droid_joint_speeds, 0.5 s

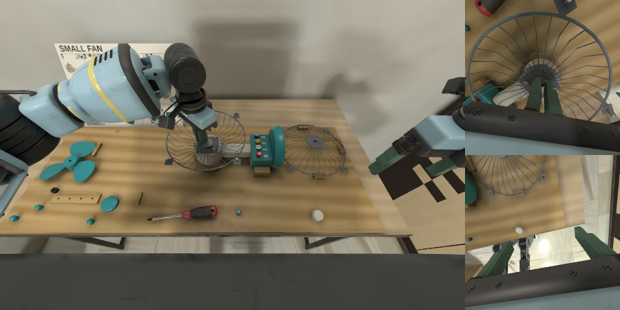R joints 126 79 -81 130 -79 100 -126, 374 -351 225, 1 0 -100, -2 -100 0, 110. L joints 112 25 -81 94 84 -96 23, 525 94 140, 0 0 -100, 70 71 0, 8. Torso joints 365. Base. Head 0 55. Camera 201 0 516, 58 0 -82, 0 -100 0

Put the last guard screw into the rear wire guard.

[0.00, 0.00, 0.00, 0.00, 0.00, 0.00, 0.00, 0.00, -0.02, 0.04, -0.01, 0.06, -0.01, 0.01, 0.02, 1.00, 0.000, 0.000, 0.000, 0.000, 0.00, 0.00]
